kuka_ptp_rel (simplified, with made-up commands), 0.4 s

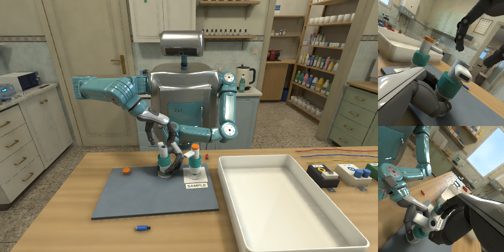R joints 114 43 -93 89 127 -68 -48, 521 -135 164, 1 3 -100, 0 100 3, 42, tips 15 18 125, 24 75 125, 6 75 125. L joints 57 -4 -84 95 -28 -94 157, 523 -131 39, 71 -61 -36, -65 -76 1, 25, tips 15 -26 124, 20 -68 125, 4 -64 125. Torso joints 232. Camera 1135 -111 518, -89 12 -44, 13 99 0

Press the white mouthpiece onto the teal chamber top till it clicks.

R: PTP_REL {A1 2.09, A2 18.42, A3 0.50, A4 14.55, A5 -6.46, A6 5.26, A7 -8.57}
R: GRIP(42.4)
L: PTP_REL {A1 -0.06, A2 0.17, A3 0.10, A4 0.00, A5 -0.01, A6 0.25, A7 0.20}
L: GRIP(10.2)
